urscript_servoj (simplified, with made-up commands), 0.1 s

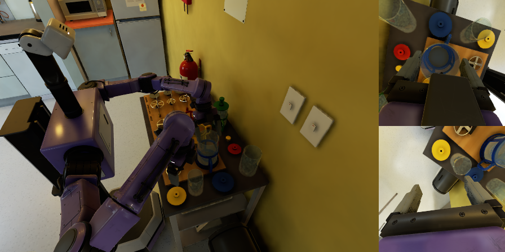R joints 156 70 51 117 72 129 -139, 389 -310 247, 0 0 -100, 70 71 0, 94. L joints 92 -1 107 60 -56 -99 7, 553 -139 186, 4 -43 -90, -100 -10 0, 87. Torso joints 666. Base. Camera 322 -675 818, 18 69 -70, 96 -29 -3
right: servoj([2.7193, 1.2272, 0.8872, 2.0466, 1.2590, 2.2487, -2.4239])
right: rq_move(0)
left: servoj([1.6041, -0.0091, 1.8719, 1.0528, -0.9828, -1.7315, 0.1207])
left: rq_move(18)
set_torso([0.666])
set_base([0.000, 0.000, 0.0000])

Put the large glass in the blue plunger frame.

right: servoj([2.6658, 1.2063, 0.9049, 2.0214, 1.3022, 2.2049, -2.3340])
right: rq_move(27)
left: servoj([1.6248, 0.0089, 1.8841, 1.0676, -0.9658, -1.7730, 0.1696])
left: rq_move(19)
